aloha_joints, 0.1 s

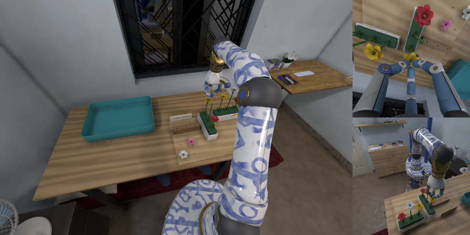R joints 9 39 21 61 -13 84 -86, 615 27 241, -1 0 -100, -11 99 1, 7, tips 0 -11 146, 10 6 147, -11 6 147. Torso joints 475. Base. Camera 18 158 717, 66 6 -75, 9 -100 0
[0.149, 0.675, 0.371, 1.056, -0.224, 1.460, -1.507, 0.05, 0.000, -0.011, 0.146, 0.010, 0.006, 0.147, -0.011, 0.006, 0.147, 0.475, 0.000, 0.000, 0.000]

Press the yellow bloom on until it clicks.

[0.146, 0.674, 0.371, 1.033, -0.223, 1.484, -1.509, 0.04, 0.000, -0.011, 0.146, 0.010, 0.006, 0.147, -0.010, 0.005, 0.146, 0.475, 0.000, 0.000, 0.000]
